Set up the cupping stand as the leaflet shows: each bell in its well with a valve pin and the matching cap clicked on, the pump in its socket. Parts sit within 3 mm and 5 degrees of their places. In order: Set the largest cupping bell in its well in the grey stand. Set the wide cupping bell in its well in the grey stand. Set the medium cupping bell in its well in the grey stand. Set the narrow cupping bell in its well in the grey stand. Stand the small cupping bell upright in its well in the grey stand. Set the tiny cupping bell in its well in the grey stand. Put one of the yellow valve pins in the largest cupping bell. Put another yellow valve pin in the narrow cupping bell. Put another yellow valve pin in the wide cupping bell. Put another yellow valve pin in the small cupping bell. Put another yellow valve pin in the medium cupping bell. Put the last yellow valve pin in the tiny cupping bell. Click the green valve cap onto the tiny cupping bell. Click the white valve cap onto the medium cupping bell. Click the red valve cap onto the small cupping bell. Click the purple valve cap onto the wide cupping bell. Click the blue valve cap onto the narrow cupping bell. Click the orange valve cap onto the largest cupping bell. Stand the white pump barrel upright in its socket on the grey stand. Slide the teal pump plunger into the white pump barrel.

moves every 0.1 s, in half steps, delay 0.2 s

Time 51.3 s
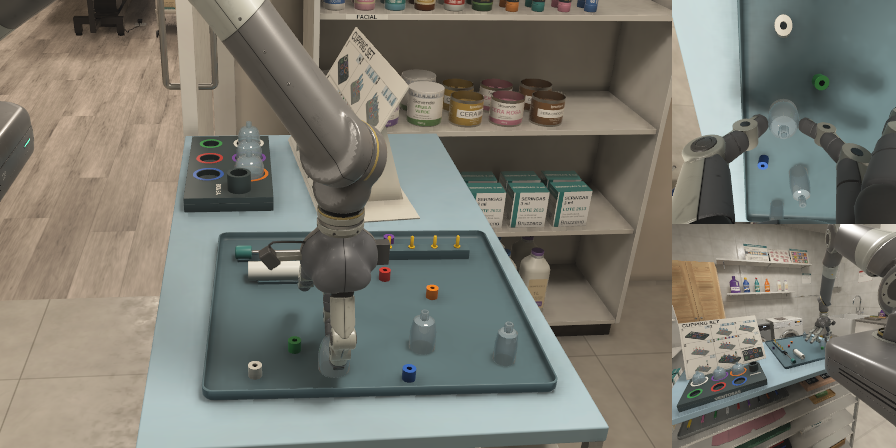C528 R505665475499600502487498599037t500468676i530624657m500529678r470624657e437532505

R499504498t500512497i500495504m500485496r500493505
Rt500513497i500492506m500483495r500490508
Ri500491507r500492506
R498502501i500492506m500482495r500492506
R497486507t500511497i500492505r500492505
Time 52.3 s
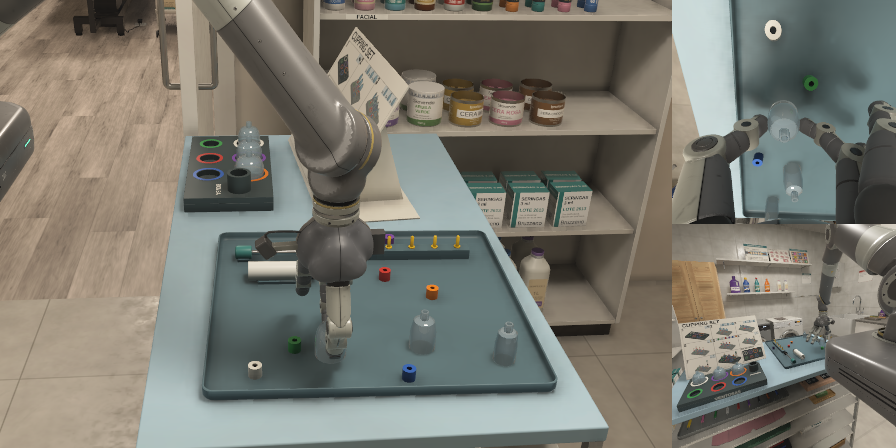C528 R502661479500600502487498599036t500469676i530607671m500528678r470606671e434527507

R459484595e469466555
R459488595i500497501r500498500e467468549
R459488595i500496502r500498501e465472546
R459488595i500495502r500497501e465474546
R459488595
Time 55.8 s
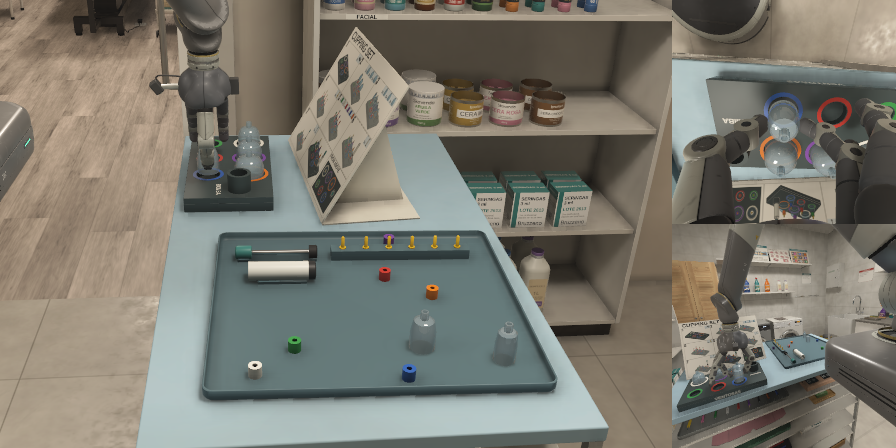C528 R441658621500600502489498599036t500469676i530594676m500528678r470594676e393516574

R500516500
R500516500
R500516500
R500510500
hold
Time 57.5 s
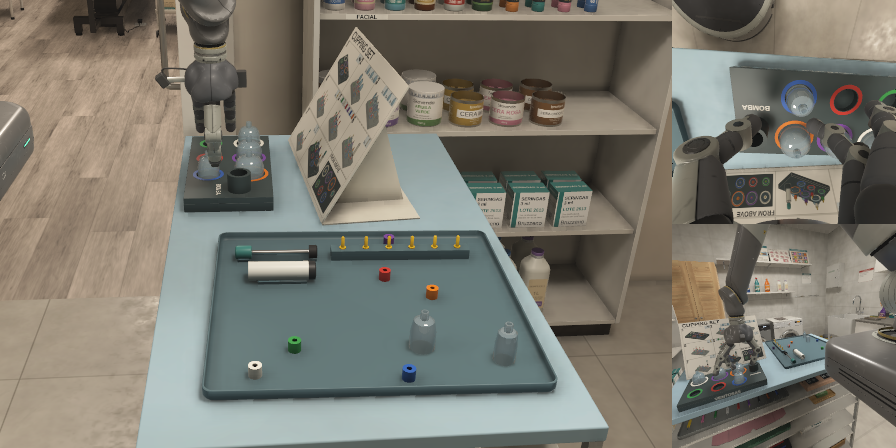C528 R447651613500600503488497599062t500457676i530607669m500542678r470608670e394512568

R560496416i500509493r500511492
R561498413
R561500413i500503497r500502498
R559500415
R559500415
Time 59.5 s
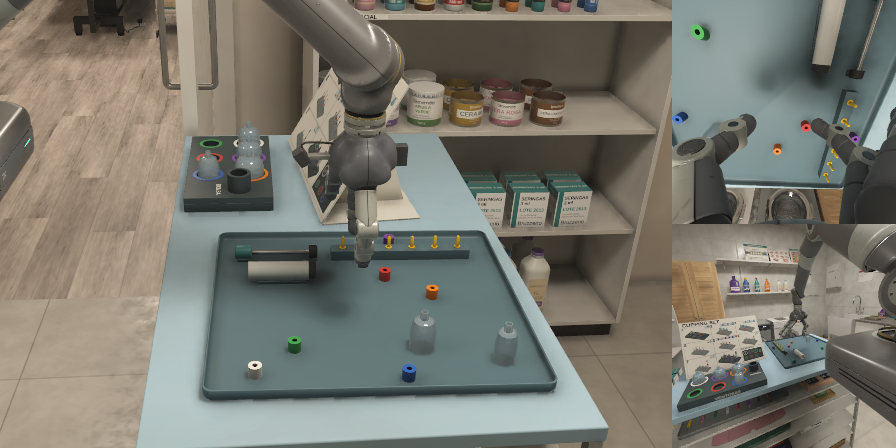C528 R513649520500600502489498599070t500452676i530624657m500545678r470625657e432525528

R559502415
R557506418
R553510423
R542516442
R527518461
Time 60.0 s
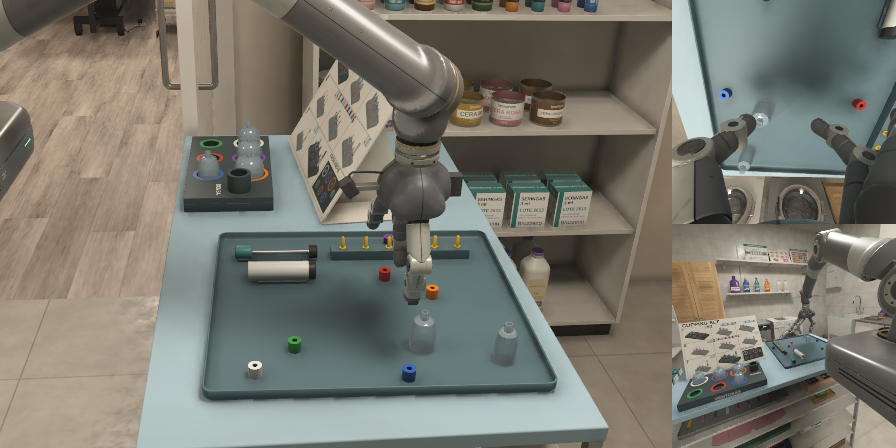C528 R531650495499600502489498599070t500452676i530624657m500545678r470625657e443539515

R513512482
hold
hold
hold
R501518502t500504500m500496500
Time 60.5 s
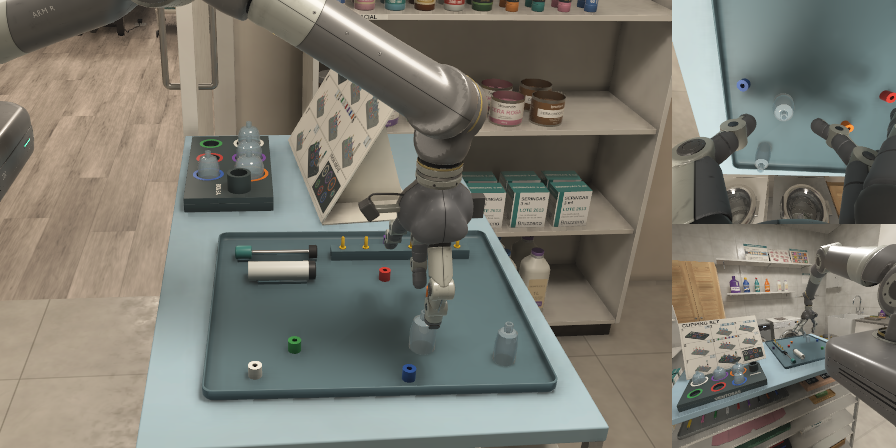C528 R536653488500600502489498599070t500452676i530624657m500545678r470625657e447548509

R501538502t500512500m500488500
R501544502
R500540500t500512500m500488500
R500534500t500512500m500488500
R500528500t500512500m500488500
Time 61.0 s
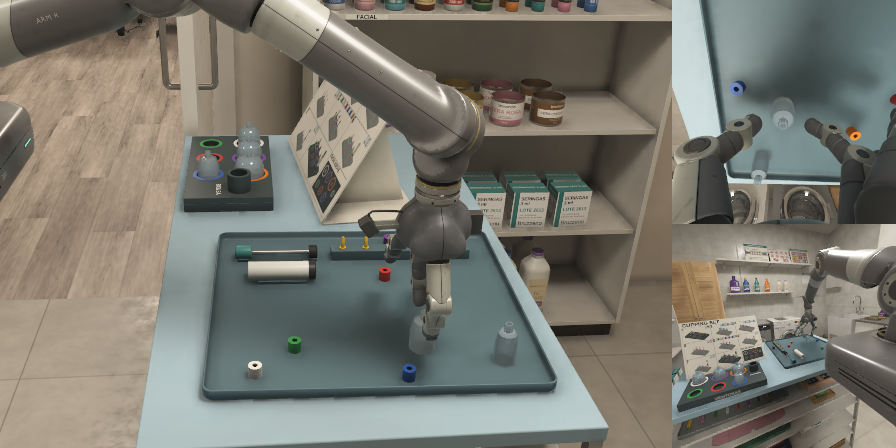C528 R536661488500600502489498599051t500461676i530624657m500536678r470625657e448552509

R500520500t500502500m500497500
R500512500t500506499i500497503m500492498r500496503
R498508501t500509497i500493506m500486495r500493506
Rt500512496m500482494r500493506
Ri500492506r500492506
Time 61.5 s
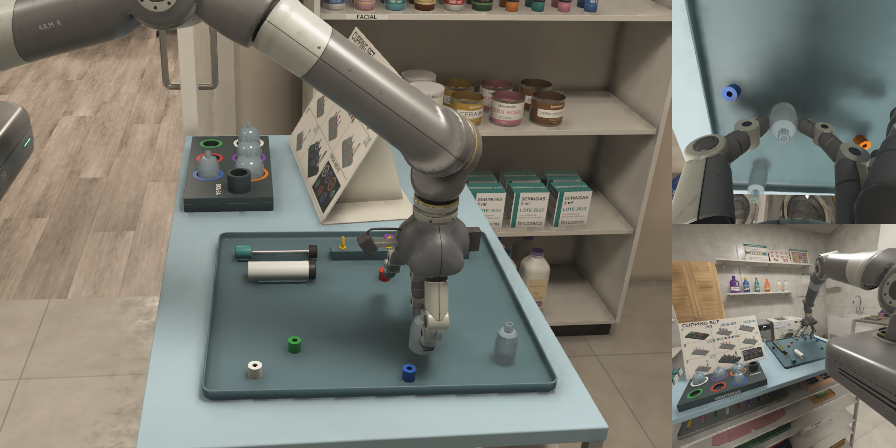C528 R536666488500600502489498599033t500470676i530624658m500526678r470622659e450555509

Ri500492506r500492506
R498500501i500492506r500492506
R496486505i500492505r500492505e498490511
R489470516i500492505r500492505
R475462542500496500500i500492505r500492505
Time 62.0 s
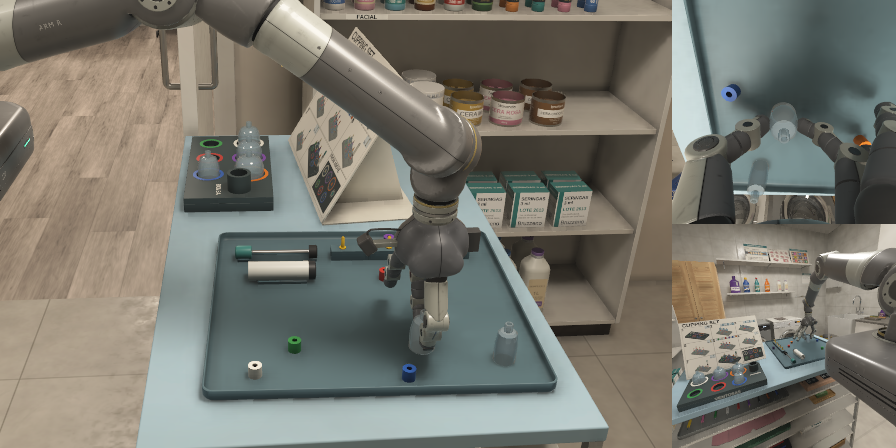C528 R536666488500600502489498599031t500471675i530612667m500525677r470611668e450555509

R458466567500494500500t500511497i500492505r500492505
R449474580500494500500i500492504r500493504
R446482587499492503500
R445486588499492503500
R446488589501492502500i500496501r500498500
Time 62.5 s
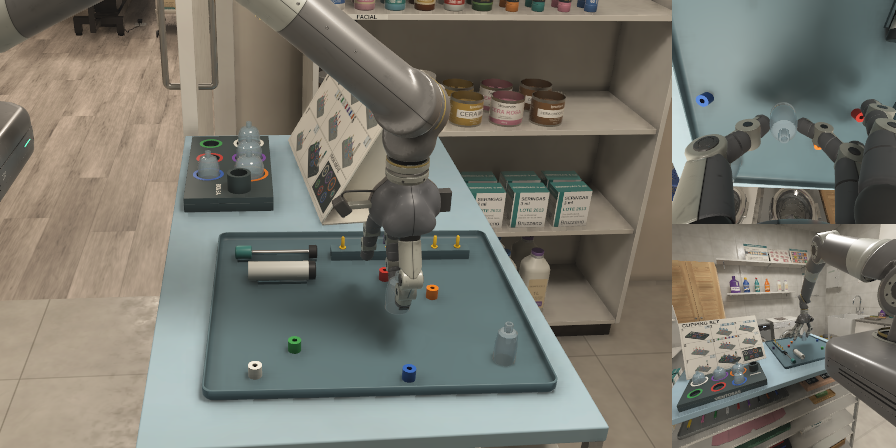C528 R528658501501600502486498599031t500471675i530601674m500525677r470601674e443540517

R445490588501492502500e466458548
R445490588499492503500r500498501
R445490588498492501500r500498501
R445490588500492500500
R445488588501492502500
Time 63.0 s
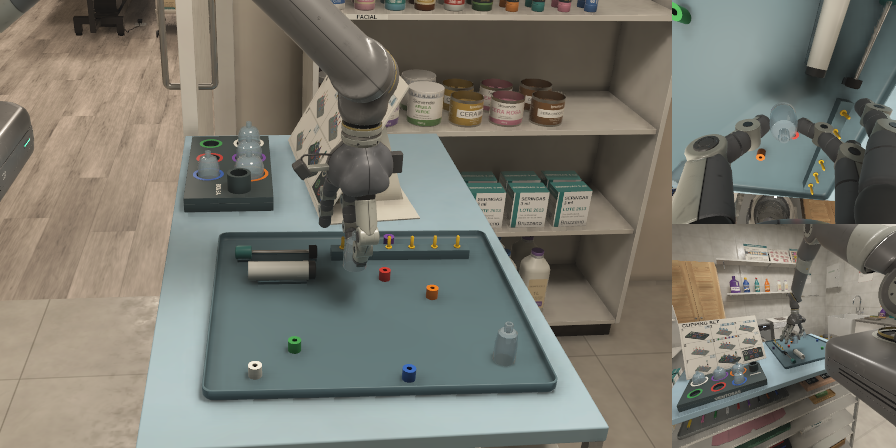C528 R512655526500600502478498598031t500471675i530594676m500525677r470597675e434527530

R446488587501492502500
R445490588501492502500
R445490588500492500500
R445490588498492501500e462482541
R445490588499492503500e465486542
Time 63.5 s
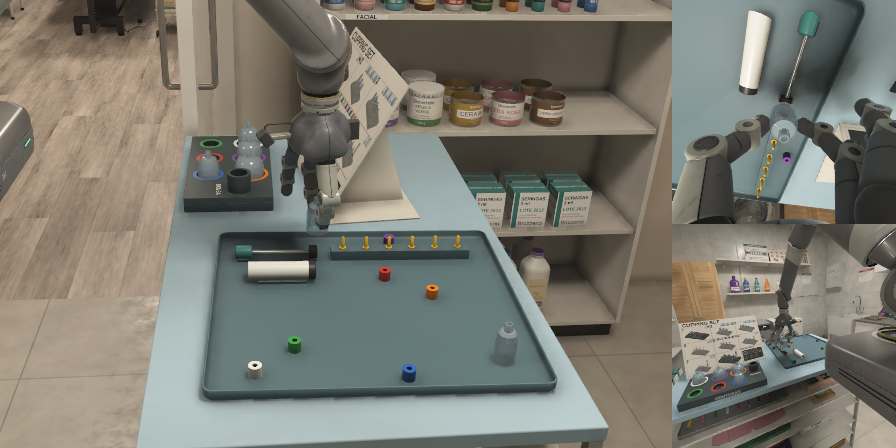C528 R495652553500600502470498595031t500471675i530594676m500525677r470595676e423518540

R445490588501492502500e465486534
R446490587501492502500e466486532
R444490586501492502500
R445490588500492500500
R445490588500492500500
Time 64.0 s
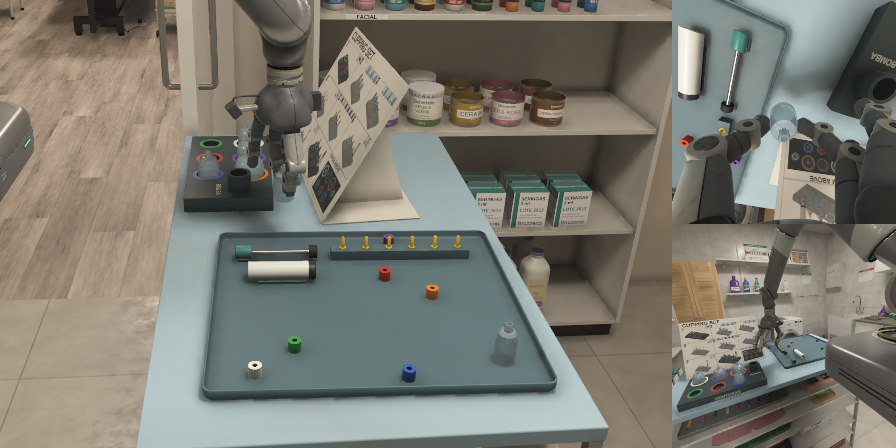C528 R480649577499600502463498593031t500471675i530594676m500525677r470595676e413514550

R445488588501492502500
R445490588501492502500
R446490587500492500500
R445490588500492500500
R445490588500492500500e469504537
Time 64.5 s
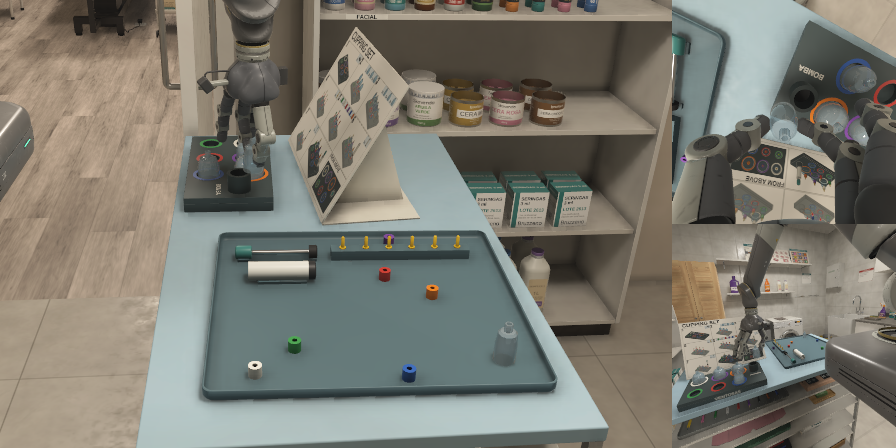C528 R464647602499600502456498590030t500471675i530594676m500525677r470595676e404512558

R445492588500492500500e468508539
R445494588500492500500
R446502587500492500500
R447514584503492501500
R452534573501492502500
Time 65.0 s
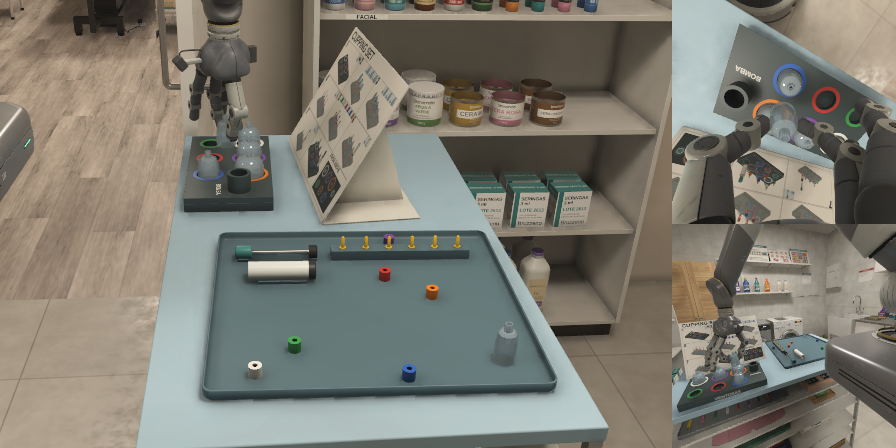C528 R449644626499600501449499586030t500471675i530594676m500525677r470595676e396514568

R463552557500492500500
R479556535502494499500
R493546514
R498524501503498501500
Rt500510497
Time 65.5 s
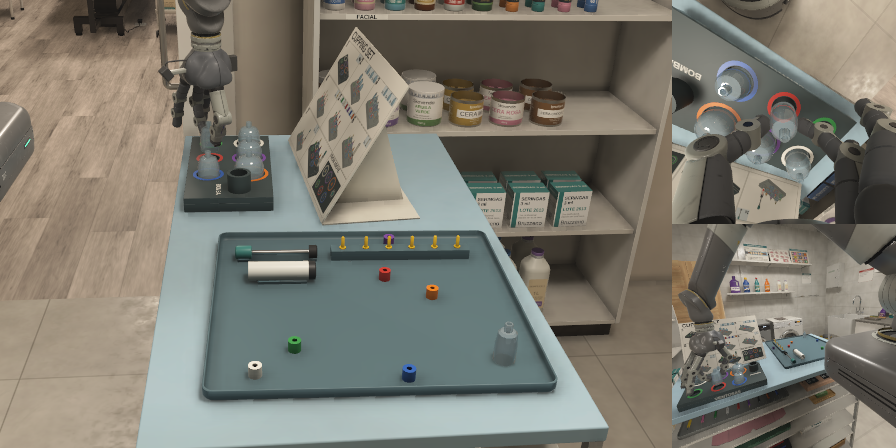C528 R439656642499600501444499583030t500471675i530594676m500525677r470595676e395522579

R501500497500500500500t500507499m500493499r500499500
Rt500503500m500499501
R500500500t500498502i500502500m500505503r500501499
Ri500504499m500506503r500504498
R500502500502500499500t500495502i500507497m500508503r500507497
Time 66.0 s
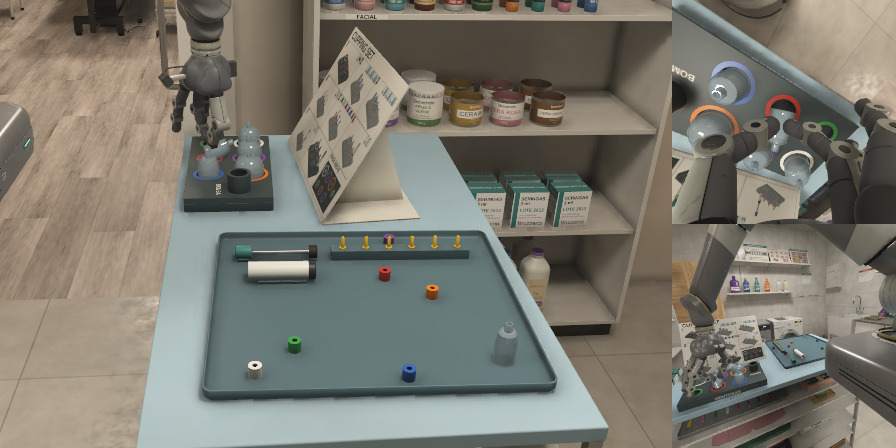C528 R439658642499600501443498582003t500483673i530594676m500509673r470594676e396523580

R503500501504500495500i500509495m500506502r500510495
R503500501505500492500t500495502i500525483m500508503r500525484
R501504502t500495502m500506502r500521486
R500508500502500499500t500495501i500518487r500518487
Rt500496501
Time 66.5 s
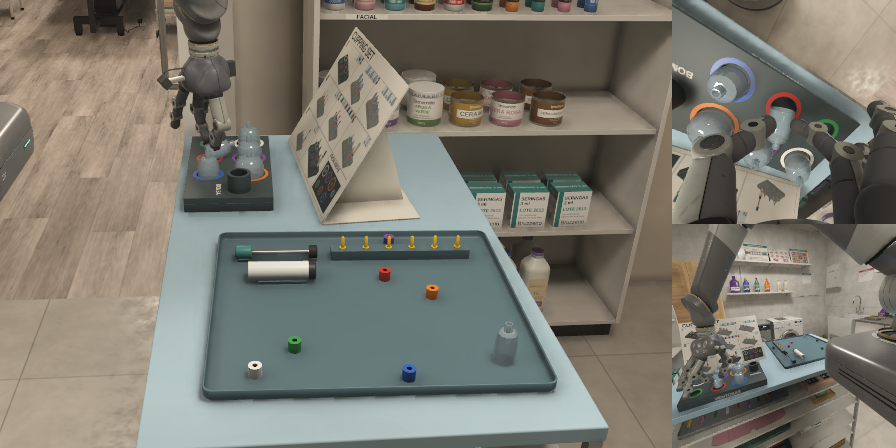C528 R439658642502600504443498582018t500478675i530612666m500519678r470612667e395522580

hold
R501500502t500498501i500501499
Rr500501499
hold
Rt500500501
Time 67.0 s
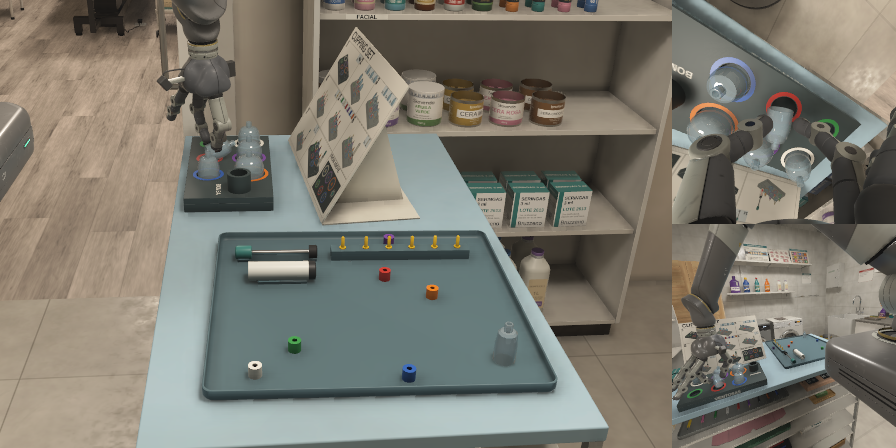C528 R440658642503600504443498582025t500473676i530624657m500522678r470624658e395522580

hold
R498500501t500492500m500509500
R498496501t500481500m500518500
R500490500499500503500t500474499m500523500
R502486499497502507500t500480499m500517500
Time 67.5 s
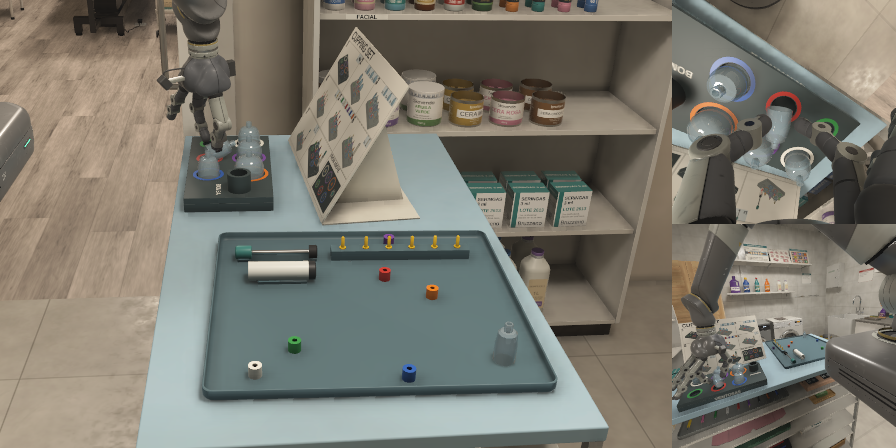C528 R439658642503600504443498582032t500470677i530625657m500526678r470625657e395522580

R504484500491502513500t500491499
R506486501485504521500t500499500
R509490503482504528500t500502500
R512492504482504531500
R515492505482506531500
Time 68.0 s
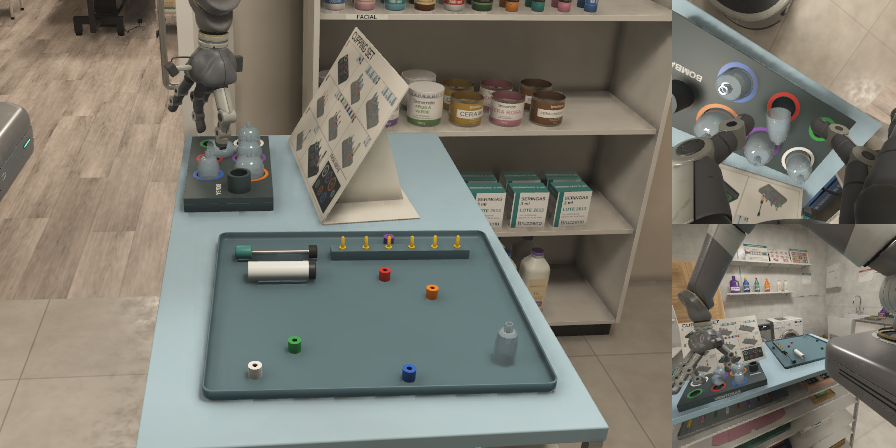C528 R440654642491599496445498584072t500450676i530625657m500545678r470625657e398525580

R515496505482506531500
R517500504482506531500
R518502503482506531500
R517502504484504527500
R509502503489504519500
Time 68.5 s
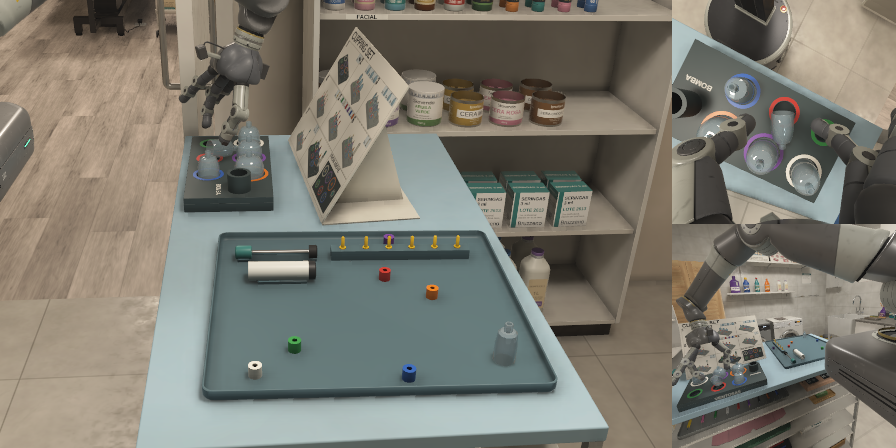C528 R443652643463591481450498587071t500451676i530625657m500546678r470625657e411544586

R503502501493502512500
hold
hold
hold
R499514503509496492500t500509500m500491500
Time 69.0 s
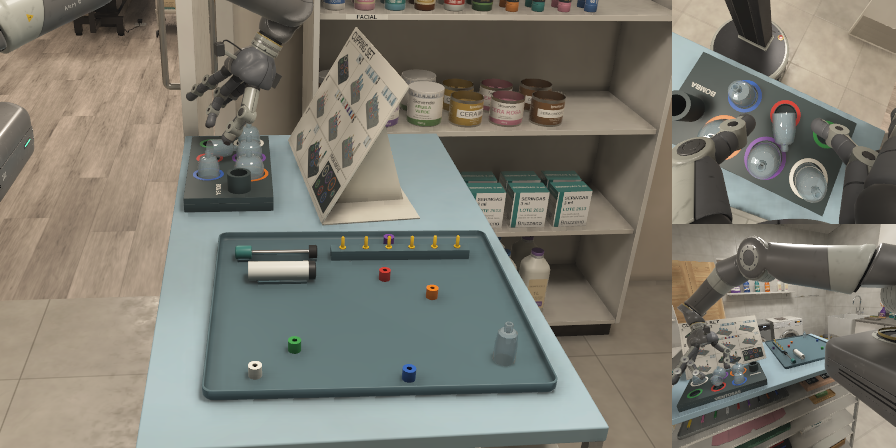C528 R445652643451584475452498588071t500451676i530625657m500546678r470625657e418561590

R499526506517494486500t500512500m500488500
R498528504512496490500t500512500m500488500
R500530500t500512500m500487500
R500530500502500499500t500513500m500487500
R500522500t500509500m500493500
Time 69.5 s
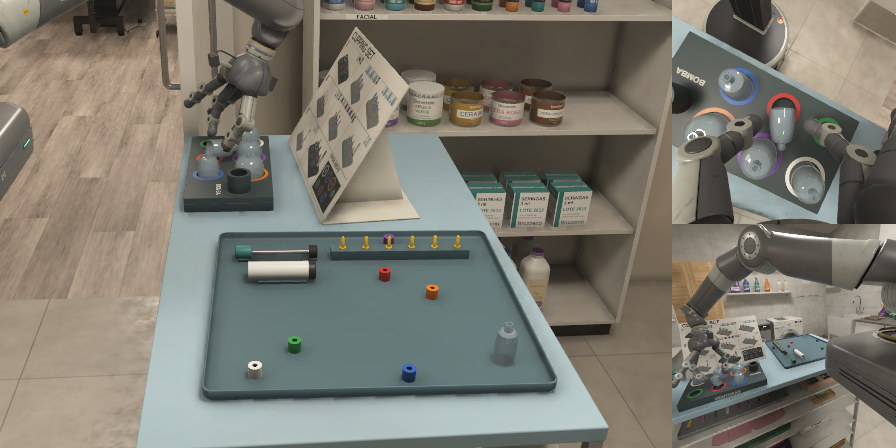C528 R445658644458589481449494586050t500462676i530625657m500535678r470625657e417556588

R500514500t500505499i500499501m500494498r500499501
R502510499t500507498i500494505m500489496r500494505
Rt500511496i500493506m500482493r500493506
R500504500i500492506r500492506
Rt500511497i500492506m500482495r500492506
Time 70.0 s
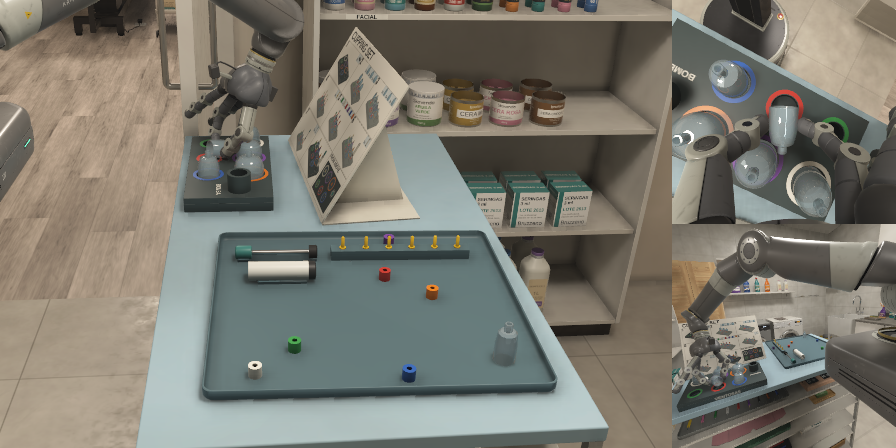C528 R445663644458589481449494586032t500470676i530623658m500526678r470623658e418558589

Rt500511497i500492506r500492506
R500502500i500492505m500483495r500492505
R499498498504500495500i500492505r500492505
R499494498507500488500i500492505r500492505
R498490497509500480500i500492505r500492505
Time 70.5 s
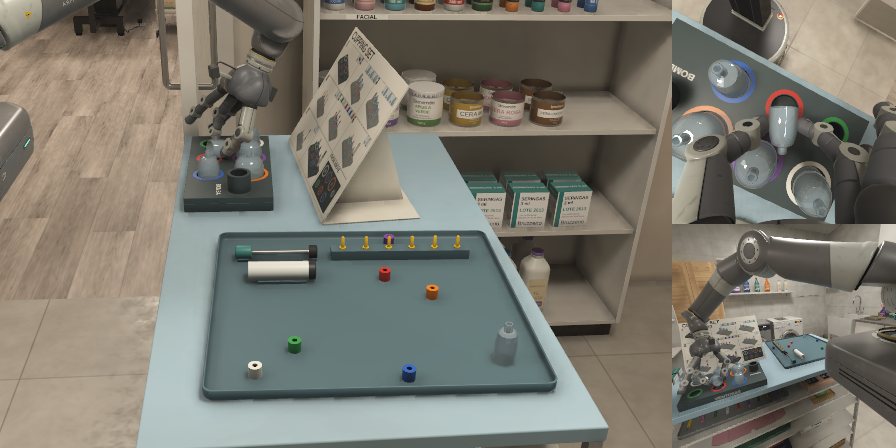C528 R445663644458589481449494586031t500471676i530611667m500525677r470611667e418558589

R496488498513500475500i500492505r500492505e459422488
R493490497517502470500i500491504r500492504
R493492497517502468500
R491492497516500469500
R490494495516500469500i500498501r500497501
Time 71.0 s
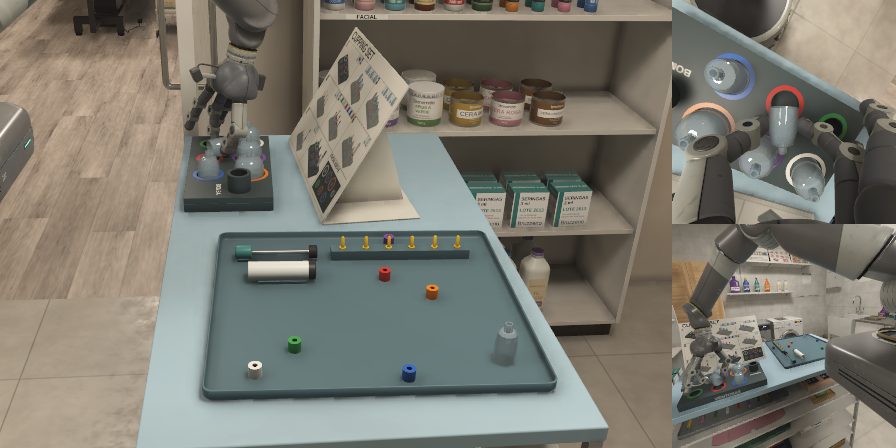C528 R444661644479597493449495586031t500471676i530598675m500525678r470598675e409541586

R490498495517500468500
R488500496517500468500
R491502497516502469500
R489502498516502469500
R491502497516500469500
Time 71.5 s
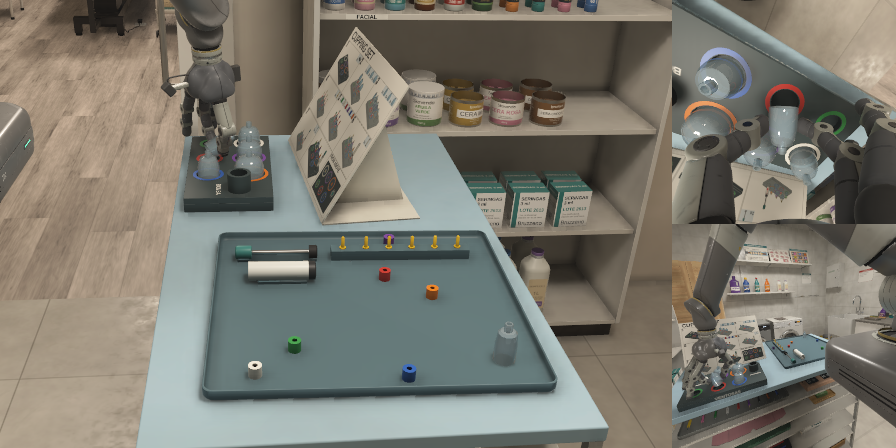C528 R442661643508599509449497586031t500471676i530594676m500525678r470595676e395524581

R491502497514500470500
R493504497511500476500
R496504500508500483500
R499504498
hold
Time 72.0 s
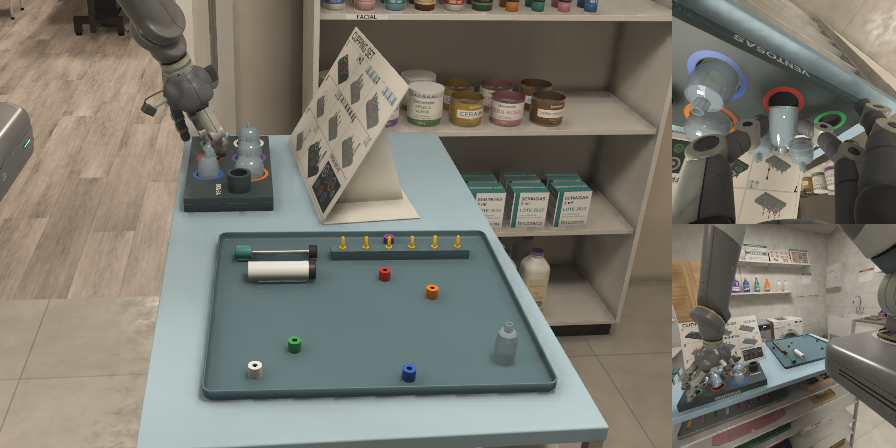C528 R441661643532592521449498586031t500471676i530594676m500525678r470595676e379519584

hold
R500500500
hold
hold
R500504500
R500508500
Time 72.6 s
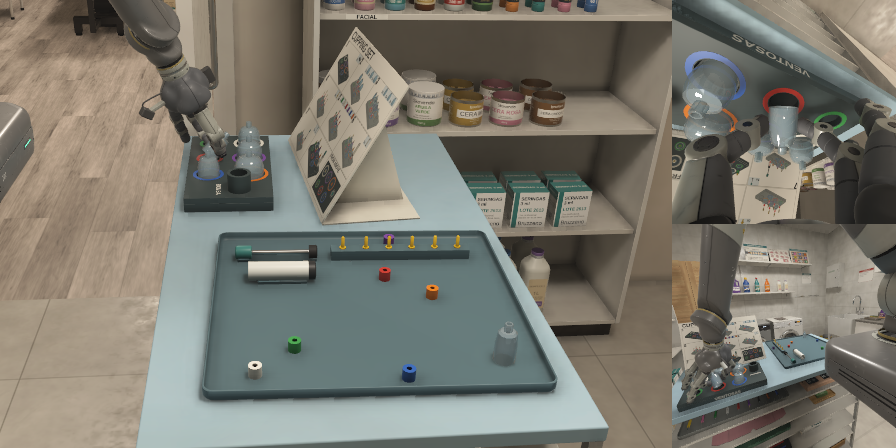C528 R440662643534591522449499586031t500471676i530594676m500525678r470595676e375520585

R500508500
R500504500501500502500
hold
hold
R500504500
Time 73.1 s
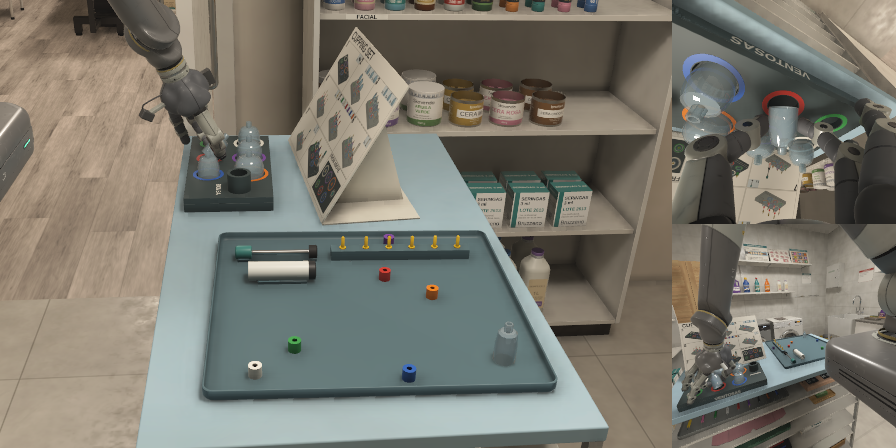C528 R440663643534591522449498586031t500471676i530594676m500525677r470595676e376520586

hold
R500500500
hold
hold
hold
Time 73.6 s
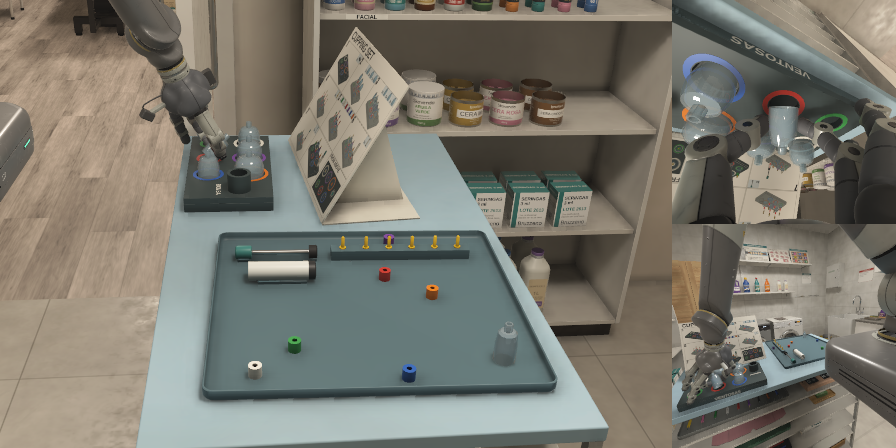C528 R440663643534591522449498586031t500471676i530594676m500525677r470595676e376520585

Rt500510497m500486496
Rt500504499m500494499
Rt500499500m500501500
Rt500498500m500502500
Rt500497500m500503500
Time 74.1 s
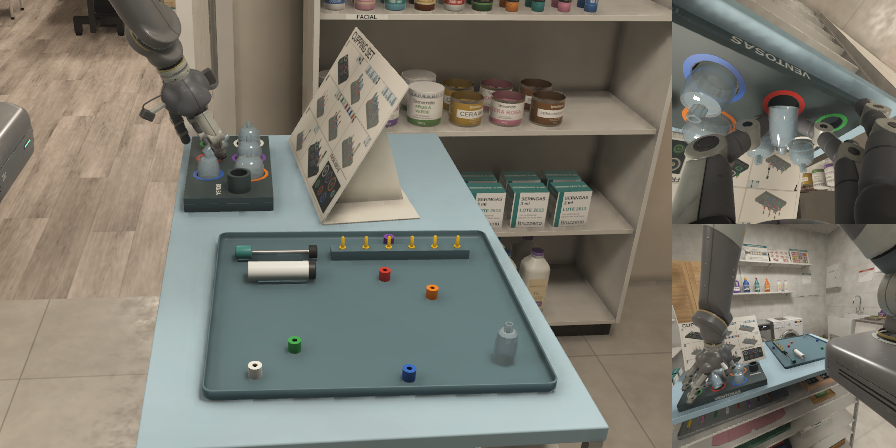C528 R440663643534592522449498586031t500471676i530594676m500526678r470595676e376520585

Rt500496500m500503500
Rt500491500i500513494m500508500r500512494
Rt500494500i500517491m500508500r500517491
Ri500517490r500517491
Ri500516489r500516489
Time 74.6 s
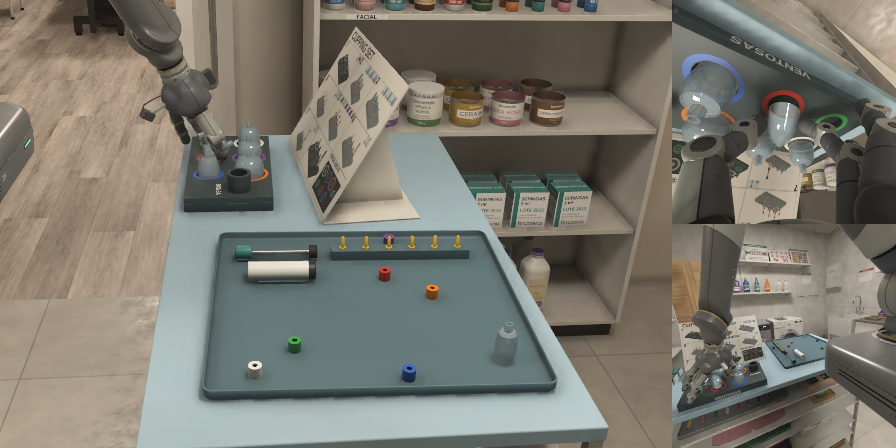C528 R440663643534592522449498586041t500466676i530596675m500530678r470596675e376520585

Ri500514489r500514489
R502502499498500504500i500511491r500511491
R503502501493500512500
R506502501489500519500i500504497
R507498503484500527500i500502499r500502499
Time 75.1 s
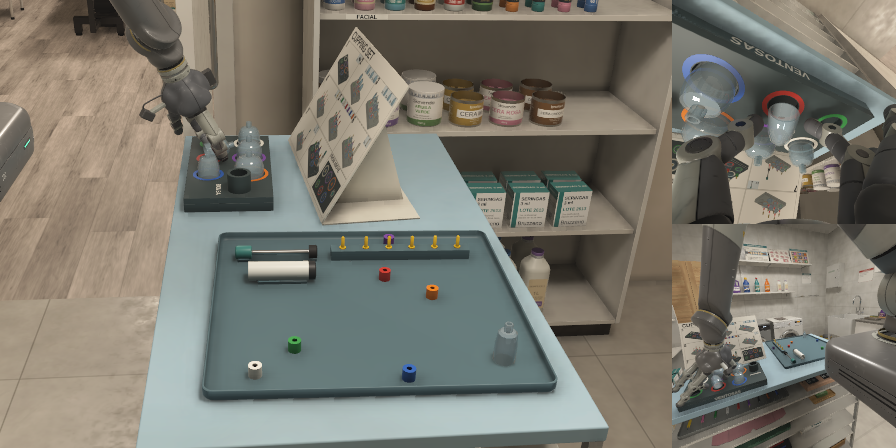C528 R440663643533592522449498586051t500462676i530620661m500536678r470619661e377520585

R507496503483500532500
R507496503484498534500
R507496503484498534500
R507496503482500535500
R507498503482500535500
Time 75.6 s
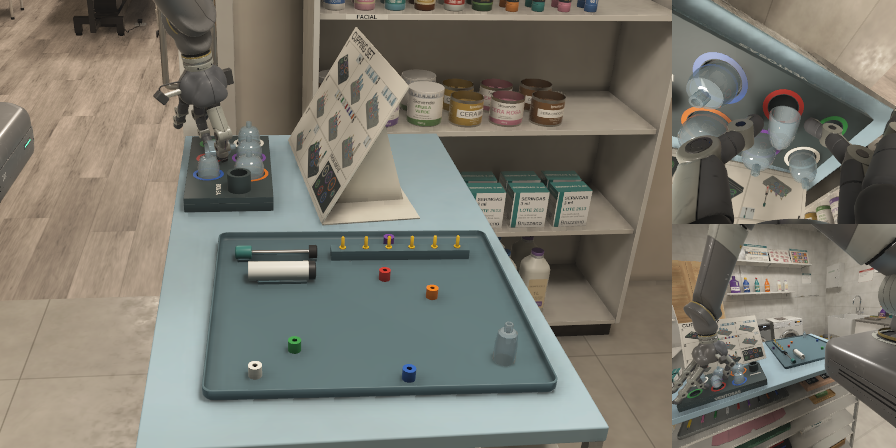C528 R441663643509599508449498586051t500462676i530625657m500536678r470625657e394524582

R509500503482500535500
R508502505482500535500
R507502503482500535500
R507502503481498534500
R507504503483498532500
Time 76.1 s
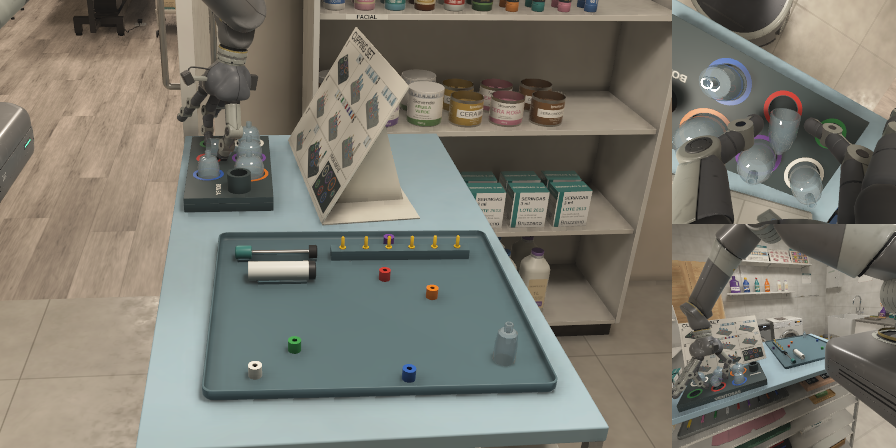C528 R442662644477597491449496586051t500462676i530625657m500536678r470625657e410539585

R504506502486500526500
R503504501489500519500
R500502500493500512500
hold
hold
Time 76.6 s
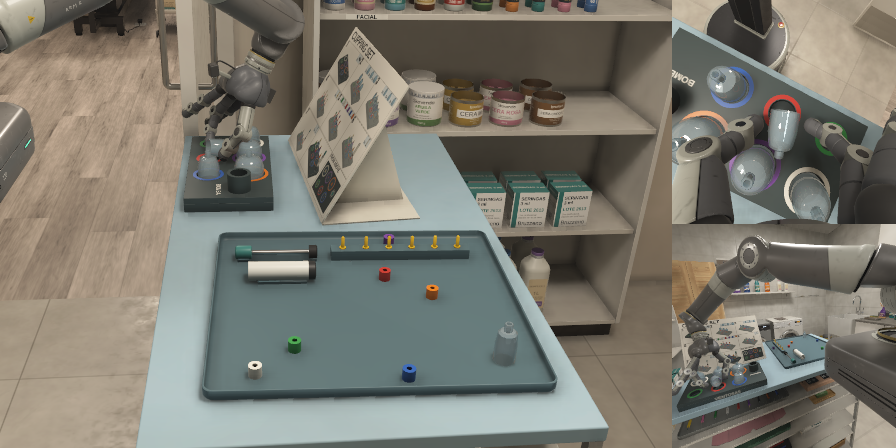C528 R443663644455587478449495586051t500462676i530625657m500536678r470625657e419563590

hold
hold
hold
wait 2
R507500503500510500500t500502500m500498500
R513502506500516500500t500510500m500490500
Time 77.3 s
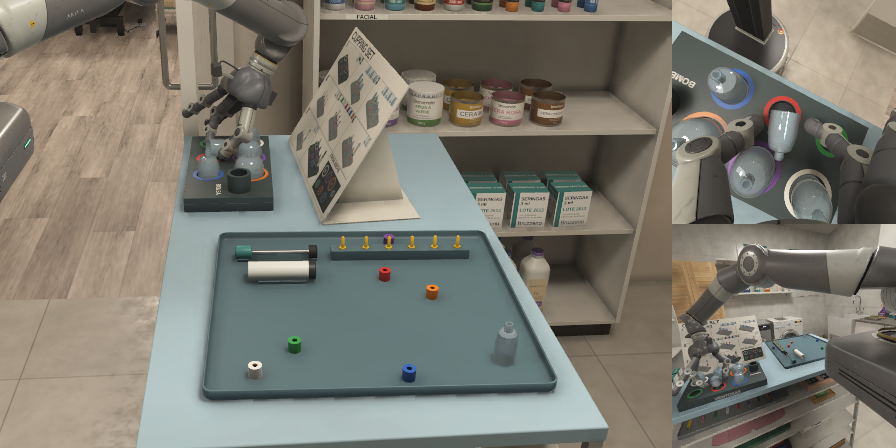C528 R443663644452585476449496586051t500462676i530625657m500536678r470625657e419565590

R514502503501514502500t500512500m500488500
R507502503503510501500t500512500m500488500
R504500502502504499500t500503499i500499501m500495499r500499501
R500498500t500504498i500496503m500492497r500496503
Rt500506497i500492507m500488495r500492506
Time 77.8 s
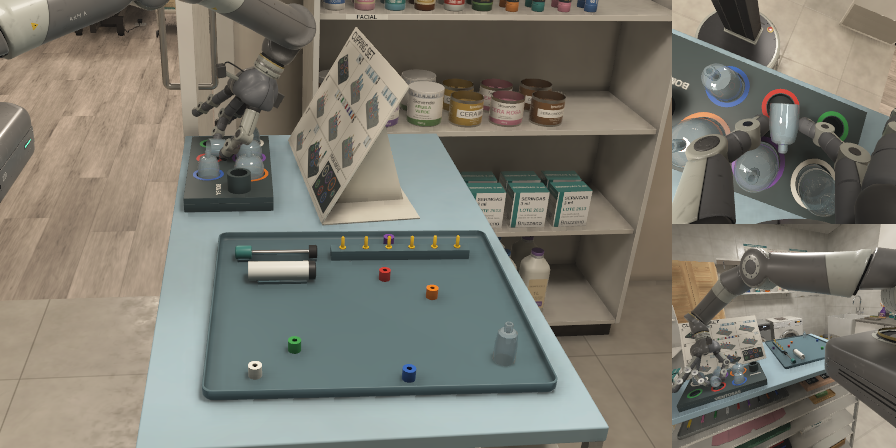C528 R445663645450584482458495591033t500471676i530625657m500527678r470625657e421567589

Rt500507498i500492507r500493506
Rt500508498i500492506m500489497r500492506
Ri500492506r500492506
R500498500i500492506m500490498r500492506
R500490500500502496500t500508498i500492505r500492505
